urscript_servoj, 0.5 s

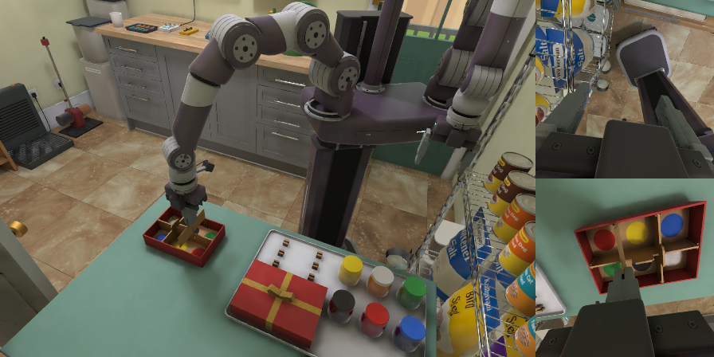R joints 72 46 36 72 0 27 -37, 193 -596 107, 0 0 -100, -57 -82 0, 2. L joints -32 7 16 139 0 18 -3, 252 68 277, -1 0 -100, -56 -83 0, 94. Torso joints 836. Base. Camera 794 -519 738, -75 17 -64, 19 98 4
servoj([1.2548, 0.7958, 0.6312, 1.2543, -0.0044, 0.4626, -0.6434]) # right
rq_move(250) # right
servoj([-0.5533, 0.1197, 0.2876, 2.4334, 0.0066, 0.3069, -0.0480]) # left
rq_move(0) # left
set_torso([0.836])
set_base([0.000, 0.000, 0.0000])

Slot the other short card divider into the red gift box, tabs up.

servoj([1.2548, 0.8050, 0.6352, 1.2517, -0.0042, 0.4538, -0.6600]) # right
rq_move(255) # right
servoj([-0.5545, 0.1201, 0.2874, 2.4328, 0.0056, 0.3076, -0.0459]) # left
set_base([0.000, 0.000, 0.0003])
